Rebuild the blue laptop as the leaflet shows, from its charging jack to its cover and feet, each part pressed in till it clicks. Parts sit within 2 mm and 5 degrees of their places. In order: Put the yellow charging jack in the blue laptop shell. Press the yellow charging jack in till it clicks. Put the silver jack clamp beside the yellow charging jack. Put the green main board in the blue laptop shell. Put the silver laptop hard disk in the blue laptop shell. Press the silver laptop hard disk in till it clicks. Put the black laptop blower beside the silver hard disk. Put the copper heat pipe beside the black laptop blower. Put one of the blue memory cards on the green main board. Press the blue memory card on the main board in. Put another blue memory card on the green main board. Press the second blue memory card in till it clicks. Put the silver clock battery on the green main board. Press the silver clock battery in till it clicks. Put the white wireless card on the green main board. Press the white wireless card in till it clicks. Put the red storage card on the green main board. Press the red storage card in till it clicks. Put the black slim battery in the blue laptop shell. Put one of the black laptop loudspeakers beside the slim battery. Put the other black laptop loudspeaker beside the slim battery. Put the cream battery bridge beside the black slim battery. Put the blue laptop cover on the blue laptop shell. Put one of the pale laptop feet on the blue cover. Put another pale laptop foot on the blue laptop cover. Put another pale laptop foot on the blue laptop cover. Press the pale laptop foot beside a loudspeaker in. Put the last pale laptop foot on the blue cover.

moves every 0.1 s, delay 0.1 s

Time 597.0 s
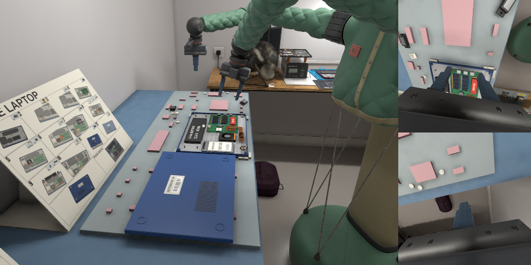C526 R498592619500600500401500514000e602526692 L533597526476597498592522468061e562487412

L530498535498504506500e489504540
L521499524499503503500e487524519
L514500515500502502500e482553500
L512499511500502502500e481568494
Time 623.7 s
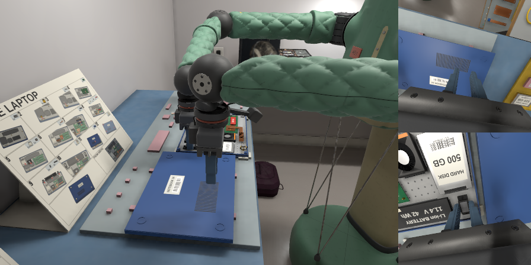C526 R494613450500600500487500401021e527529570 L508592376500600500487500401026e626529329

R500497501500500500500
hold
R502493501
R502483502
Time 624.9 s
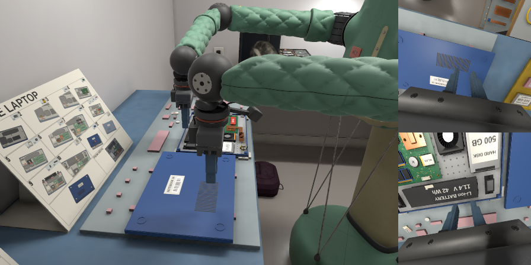C526 R489602471499600500493500400028e529522590 L508591377500600500487500401026e626529329

R491499551500496499500e508505535
R491499552500496500500e509503534
R491499551500495500500
R491498551500495500500
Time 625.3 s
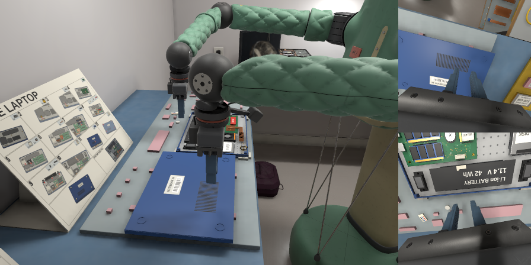C526 R485603493500600500500500400028e533522609 L508591376500600500487500401026e626530329

R491499552501496500500e511506530
R491499551501496500500e511505527
R491499548500496500500e511505525
R493502541500496500500e510506521
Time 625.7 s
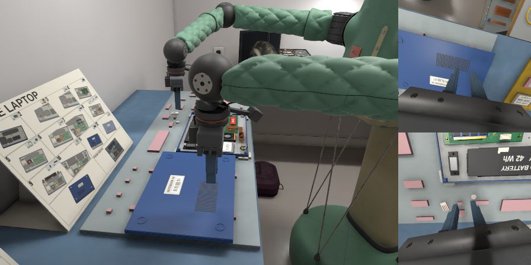C526 R480602516500600500507500400028e539523626 L508591376500600500487500401026e626529329

R495506531e506508513
R497511520500499500500e501510504
R498513510
R500512504
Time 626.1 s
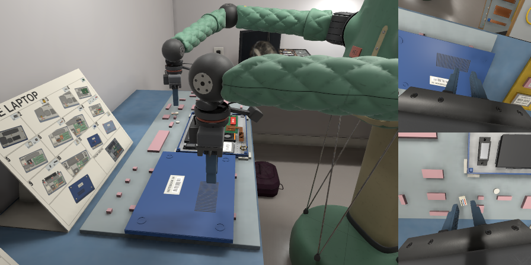C526 R477605529500600500511500401028e543525635 L508591376500600500487500401026e626529329

R501507502
R501502501
hold
hold
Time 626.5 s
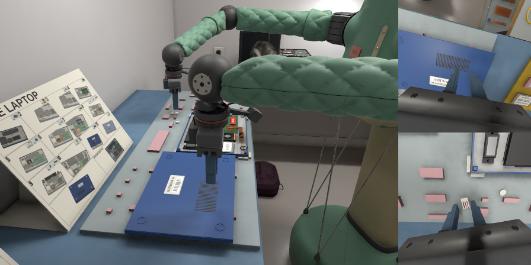C526 R477610530500600500511500401028e543527636 L508592376500600500487500401026e626529329

hold
R501507501500499500500
R501515501
R501514501
R501510501
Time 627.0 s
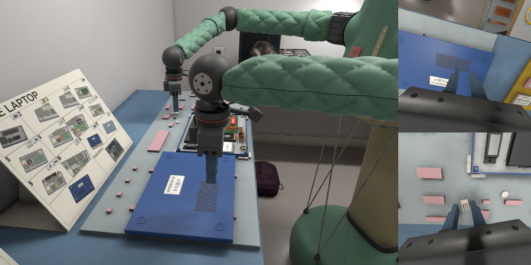C526 R477612530500600500512500401028e543529635 L508591376500600500487500401026e626529329

hold
hold
hold
R501499501
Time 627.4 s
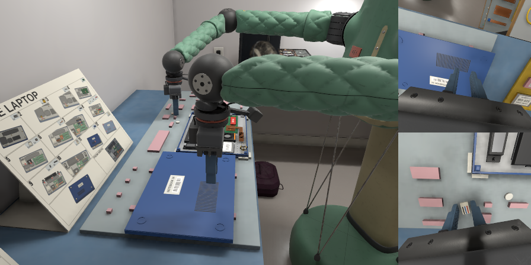C526 R477616530500600500512500401028e543530635 L508591376500600500487500401026e626529329

R501499501500500500472
hold
hold
hold
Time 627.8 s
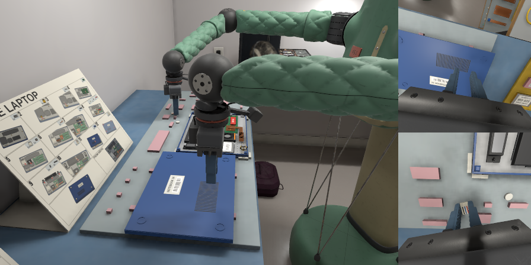C526 R477616530500600500512500401017e543530635 L508592376500600500487500401026e626529329

R501497501
R501488501e497496494
R502477499e498491495
R506471493500501500500e497490493
R512472486500503500500e494492488
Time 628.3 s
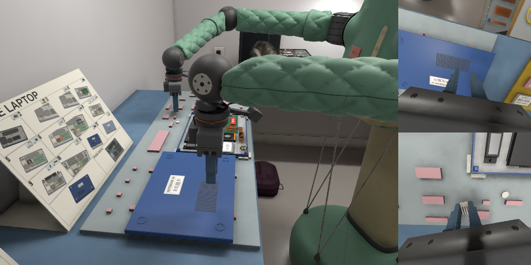C526 R477611530500600500512500401017e543527635 L508592376500600500487500401026e626530329

R520480474500505500500e491493482
R528490464500506499500e488499477
R531496460500507500500e486500472
R533497457500507500500e486500471
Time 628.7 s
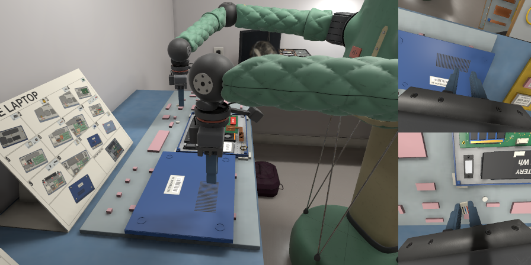C526 R485603519500600500505500400017e541523630 L508591376500600500487500401026e626530329

R533496457500507500500e486499469
R533496458500507500500e486501467
R531497461500507500500e487503468
R527499465499506500500e488503468
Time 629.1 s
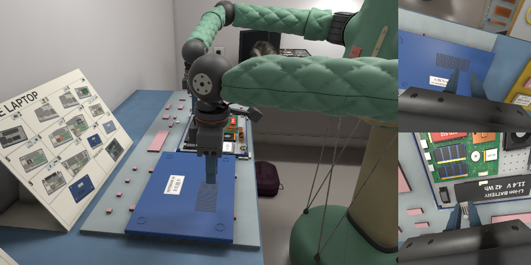C526 R499602500499600501495501400017e536521619 L508592376500600500487500401026e626530329

R520505475499505499500e491505476
R514510484
R507511493500501500500
R503509498
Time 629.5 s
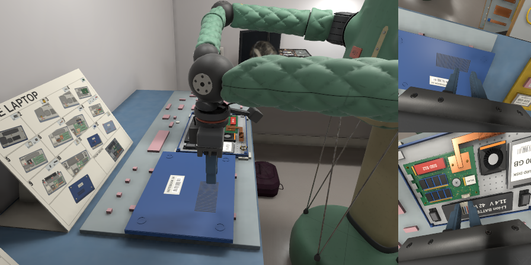C526 R509604488500600500487500401017e533522610 L508592376500600500487500401026e626530329

R501505501
R501502501
hold
hold
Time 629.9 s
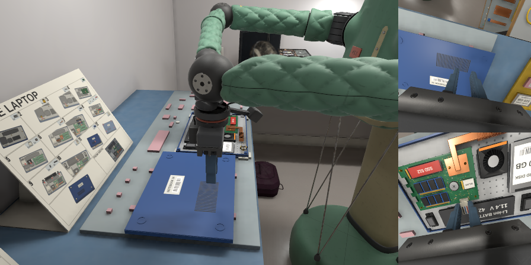C526 R509607487500600501487501401017e533523608 L508591376500600500487500401026e626530329

hold
R500503502
R500506502
R500506501
R501504501
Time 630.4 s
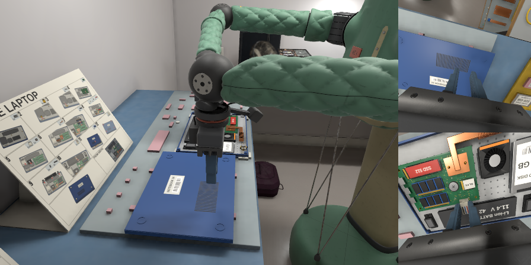C526 R509609487500600501487501401017e532524608 L508591376500600500487500401026e626530329

R501503501
hold
hold
hold
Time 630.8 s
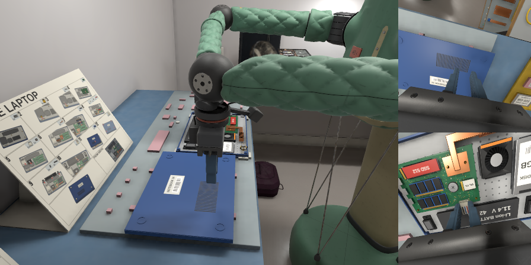C526 R509611487500600501487501401017e532525608 L508591376500600500487500401026e626530329

R501503501
R501505501
R501508501
R501510501
R501510501
R500509501
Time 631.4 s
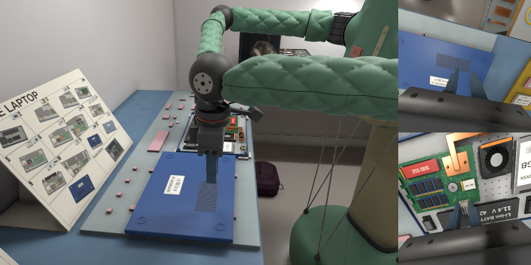C526 R509611487500600501487501401017e532526608 L508591376500600500487500401026e626530329

R500506501
R500503501
R500500501e499500497
R500497501
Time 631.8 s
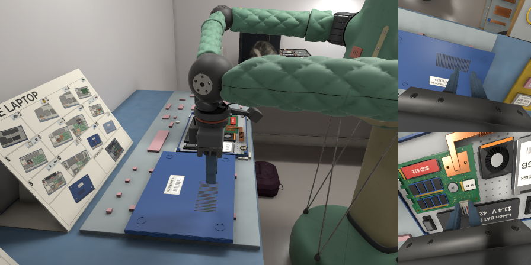C526 R509611487500600501487501401017e532526608 L508592376500600500487500401026e625530329

hold
R500496501
hold
hold
R500496501499500500540 L501498501500500500540
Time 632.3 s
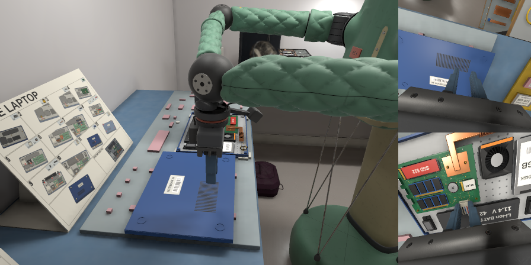C526 R509611487500600501487501401017e532525608 L508591376500600500487500401026e626530329

R500496501499500500540 L501498501500500500540
R500496501500500500540 L501498502500500500540
R501498501500500500540 L501498501500500501540
R501499501500500500540 L501498501499500501540
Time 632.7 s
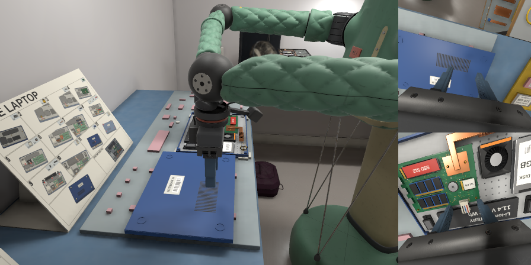C526 R509610487500600500487500401067e532525608 L508591377500600501487501401064e626530329

R501499501500500500533 L501498501499500500539
hold
hold
R501493501 L499499500501500500500
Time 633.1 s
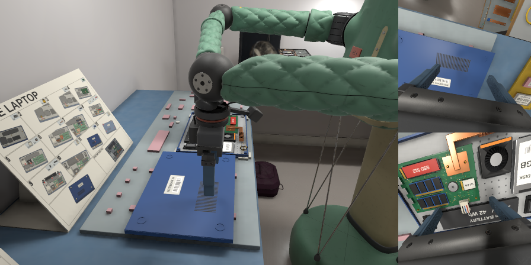C526 R509611487500600500487500401110e532525608 L508591376500600500486500401110e626530329

R501483500 L496500499
R500478495 L493501498502500500500
R498478486499500501500 L489503496503500500500
R496483473498500501500e493496474 L484504493504500499500
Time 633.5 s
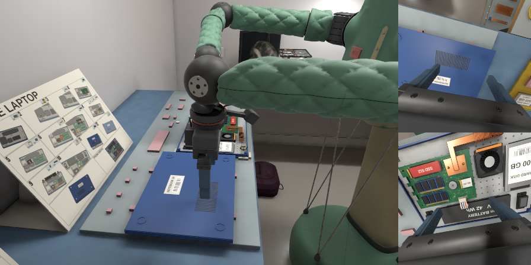C526 R509604485500600500487500401110e533522608 L505592375500600502487502401110e625530329

R494489460497500500500e490500461 L481505492505500499500
R492494452497500500500 L480505492504500500500
R492496449496500501500 L482506493504500500500
R492495450496500501500e492510453 L485506495504500500500
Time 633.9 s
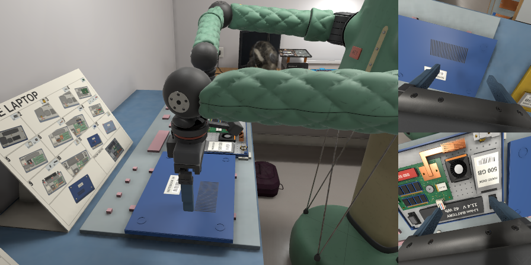C526 R506600467500600496487496401110e529521594 L497595371501600509487509401110e619532332

R492495450496500501500e493509448 L489506497503500500500
R492495449496500501500e495510449 L493507497
R492495449496500501500e497511449 L496508499501500500500
R492496453496500501500e499511452 L498508500
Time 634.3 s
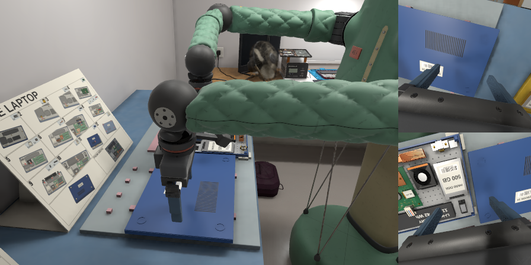C526 R502599444499600491487491401110e527523575 L492599369502599513487513402110e616534334

R493497458497500501500 L499506501
R494501467497500501500 L500504502
R497508480 L501502502
R499512490 L501501502
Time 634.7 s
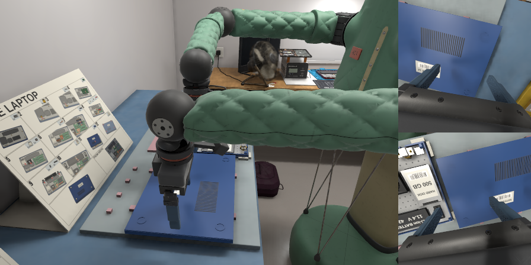C526 R499599427499599487487487402110e528525559 L491603369502599514487514402110e614536334

R500510497 L501500501
R501506500 L501500501
R501503501
hold
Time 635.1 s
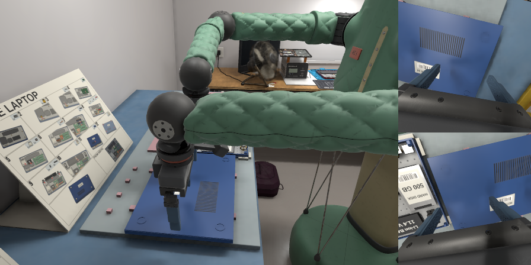C526 R499604425498599487487486402110e528529555 L491604369502599514487514402110e615536334

hold
hold
R501507501 L501502500
R501515501e501513492 L501506499
R501515501e501513490 L501510499e491506507
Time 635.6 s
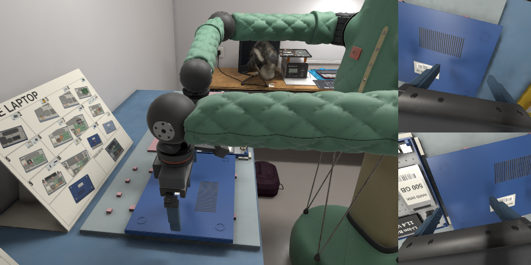C526 R499605425498599487487486402110e528530555 L491604369502599514487514402110e615537334

R500509499e501512491 L501512500
R500504498 L501510501
R501503497 L502509501
R501499498 L500503500
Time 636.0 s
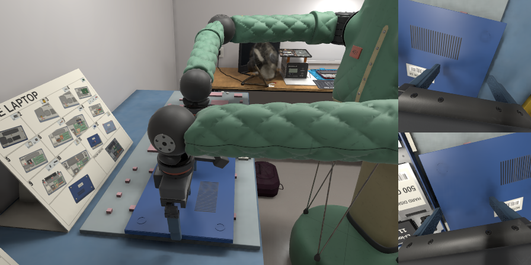C526 R499611424498599487487487402110e528533554 L491610368502599514487514402110e614539335

R502502501 L501502501
hold
hold
L501498501
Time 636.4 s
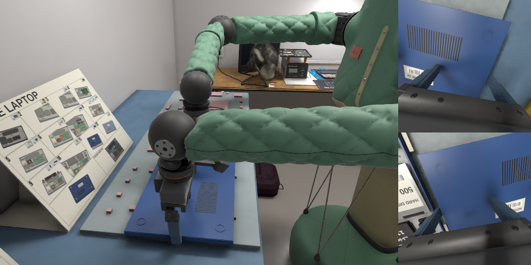C526 R499612423498599487487487402110e528533553 L491612368502599514487514402110e614540335

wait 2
R500499500 L501498503
R500499499 L501498505
R501498499 L502498505
R501496498 L502496505
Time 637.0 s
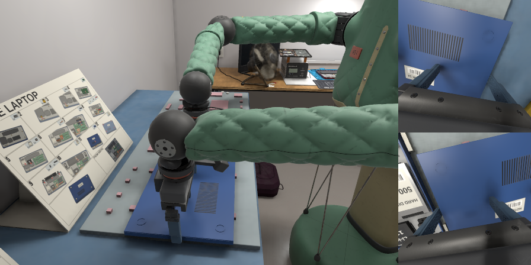C526 R498612423498599487487487402110e528533553 L491612368502599514487514402110e614540335

R501489498 L501489505
R501481499 L501481506
R503478505 L503478512501500500500e491494505
R506479513e500494510 L506480520
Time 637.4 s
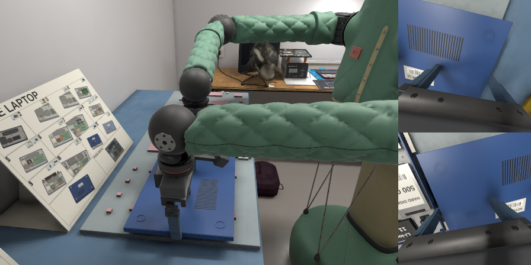C526 R498609423498599488487488402110e528532553 L491609369502599513487513402110e614538335

R508486526e499495522 L509486533
R511493537e498498531 L511492544
R513497544 L513497551
R514497548 L514498555
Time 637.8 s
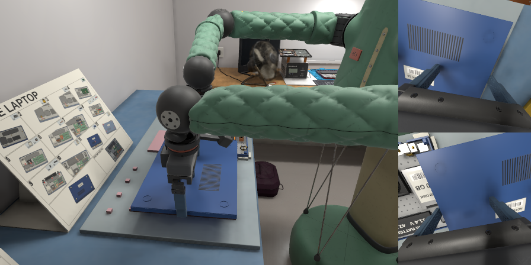C526 R501604435498599488487487402110e527527565 L494604380502599513487513402110e614535335

R515498549e502504543 L515499556
R515497548e504501543 L515497555
R514497547e506501544 L515497554
R514498548e508503545 L515497555
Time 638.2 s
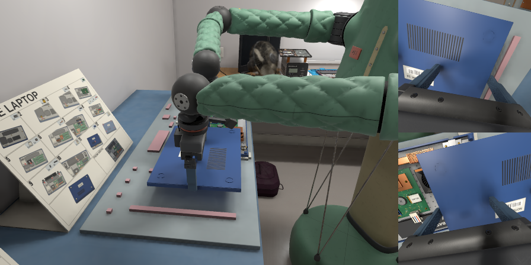C526 R507604456498599487487487402110e528525587 L500604402502599513487513402110e611535337

R515498549e510503546 L515498556
R514497548e511505544 L515498555
R514497548e513504544 L515497555
R515498548e515504543 L515498555
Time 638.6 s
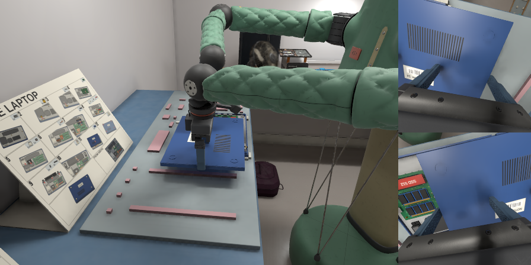C526 R512604478498599487487487402110e532524609 L505604424502599512487513402110e605535341

R514498546e517504544 L515498553
R512497542e517504540 L514497549
R510498533e514507531 L512498540
R508499525e511506523 L509499532
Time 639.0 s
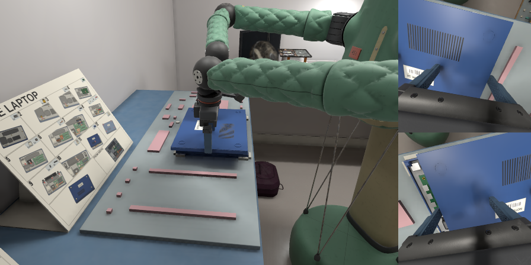C526 R518604499498599487487487402110e540524628 L510603444502599512487513402110e597534347

R505502514e506506513 L506503521
R503504505e501507503 L504505512
R502504500 L503504507
L502501504
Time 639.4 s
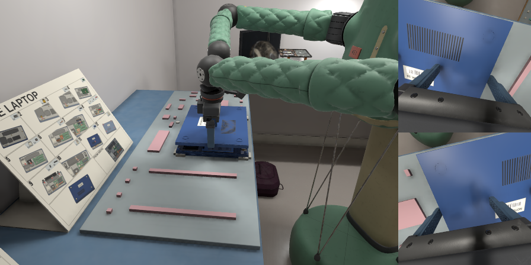C526 R519605508498599488487487402110e544525636 L512605453502599512487512402110e593535350

R501499497 L502499504
hold
hold
hold
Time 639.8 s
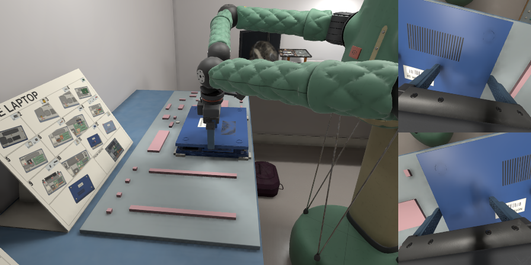C526 R520606508498599488487488402110e544525636 L512606453502599513487513402110e593535350

R501503497 L502503503
R501508496 L502508503
R500508496 L501508503
R500504497 L501505503
R501501497
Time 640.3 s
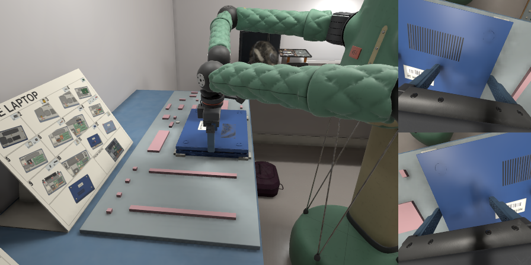C526 R520609508498599488487488402110e543527636 L512609453502599513487513402110e593537350

hold
L502499503
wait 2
R501499499 L501499501
R501499501 L501499500
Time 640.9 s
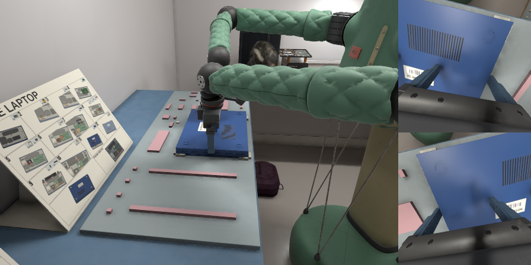C526 R520610508498599488487488402110e543527635 L512610453502599513487513402110e593537350

R501499503 L501499499
R501500504 L501500499
R501502502 L501502499
R501504501 L501503500
